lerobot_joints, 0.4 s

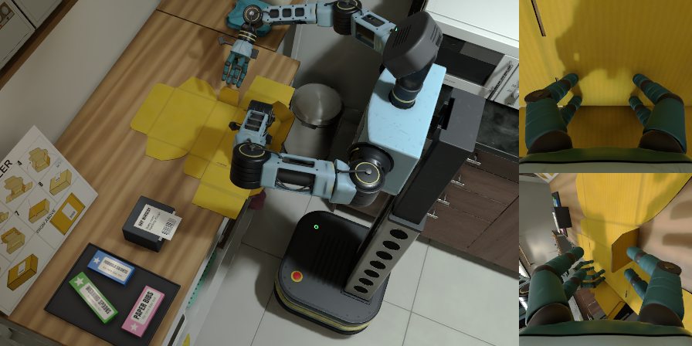R joints 69 40 -81 58 -44 69 -91, 572 -146 99, -2 82 -58, 1 -58 -82, 57, tips 19 -37 131, 19 37 131, -19 37 131, -19 -37 131. L joints 93 20 -118 101 -93 63 -7, 407 41 17, 0 0 -100, 2 -100 0, 73, tips 19 44 131, 19 -44 131, -19 -44 131, -19 44 131. Torso joints 739. Base. Camera 132 992 1520, 13 -51 -85, -92 -38 8
{"right_j1.pos": 68.9, "right_j2.pos": 39.9, "right_j3.pos": -81.2, "right_j4.pos": 57.8, "right_j5.pos": -44.2, "right_j6.pos": 69.1, "right_j7.pos": -91.1, "right_grip.pos": 51, "right_thumb_x.pos": 18.6, "right_thumb_y.pos": -36.6, "right_thumb_z.pos": 130.9, "right_index_x.pos": 18.6, "right_index_y.pos": 36.6, "right_index_z.pos": 131.3, "right_middle_x.pos": -18.6, "right_middle_y.pos": 36.7, "right_middle_z.pos": 131.1, "right_ring_x.pos": -18.6, "right_ring_y.pos": -37.3, "right_ring_z.pos": 131.1, "left_j1.pos": 92.8, "left_j2.pos": 19.7, "left_j3.pos": -117.9, "left_j4.pos": 101.2, "left_j5.pos": -93.1, "left_j6.pos": 62.9, "left_j7.pos": -7.1, "left_grip.pos": 65, "left_thumb_x.pos": 18.6, "left_thumb_y.pos": 44.5, "left_thumb_z.pos": 131.0, "left_index_x.pos": 18.6, "left_index_y.pos": -44.3, "left_index_z.pos": 131.0, "left_middle_x.pos": -18.6, "left_middle_y.pos": -44.2, "left_middle_z.pos": 130.9, "left_ring_x.pos": -18.6, "left_ring_y.pos": 44.3, "left_ring_z.pos": 131.0, "t1.pos": 738.7, "forward.pos": 0.0, "left.pos": 0.0, "turn_left.pos": 0.0}

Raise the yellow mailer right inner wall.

{"right_j1.pos": 64.1, "right_j2.pos": 54.6, "right_j3.pos": -79.2, "right_j4.pos": 66.9, "right_j5.pos": -42.3, "right_j6.pos": 72.3, "right_j7.pos": -96.7, "right_grip.pos": 23, "right_thumb_x.pos": 18.6, "right_thumb_y.pos": -19.6, "right_thumb_z.pos": 129.5, "right_index_x.pos": 18.6, "right_index_y.pos": 16.0, "right_index_z.pos": 128.5, "right_middle_x.pos": -18.6, "right_middle_y.pos": 16.6, "right_middle_z.pos": 128.3, "right_ring_x.pos": -18.6, "right_ring_y.pos": -16.7, "right_ring_z.pos": 128.3, "left_j1.pos": 92.2, "left_j2.pos": 19.6, "left_j3.pos": -118.2, "left_j4.pos": 100.7, "left_j5.pos": -93.3, "left_j6.pos": 62.5, "left_j7.pos": -7.2, "left_grip.pos": 64, "left_thumb_x.pos": 18.6, "left_thumb_y.pos": 44.6, "left_thumb_z.pos": 131.1, "left_index_x.pos": 18.6, "left_index_y.pos": -44.2, "left_index_z.pos": 131.6, "left_middle_x.pos": -18.6, "left_middle_y.pos": -41.6, "left_middle_z.pos": 131.2, "left_ring_x.pos": -18.6, "left_ring_y.pos": 42.8, "left_ring_z.pos": 131.8, "t1.pos": 738.2, "forward.pos": -0.1, "left.pos": 0.2, "turn_left.pos": 0.0}
